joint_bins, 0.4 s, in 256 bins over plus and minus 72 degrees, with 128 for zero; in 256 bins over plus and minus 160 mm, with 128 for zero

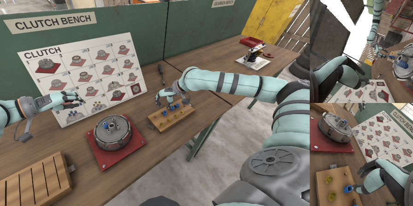R joints 39 84 -42 113 97 -51 13, 465 -307 95, 0 0 -100, 79 61 0, 28, tips 12 19 105, 20 59 105, 5 59 106. L joints 47 31 -23 89 121 -63 -53, 538 21 195, 31 -65 -70, 11 75 -65, 5, tips 13 -27 105, 13 -52 106, 6 -37 62. Torso joints 270. Base. Head -29 41. Camera 117 -43 550, 60 -37 -71, -48 -87 5

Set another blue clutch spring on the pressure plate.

122 125 128 120 136 132 106 89 128 128 128 128 128 128 128 128 128 128 128 128 128 128 128 128 16 128 128 128 128 128 128 128 128 128 128 128 128 128 128 128
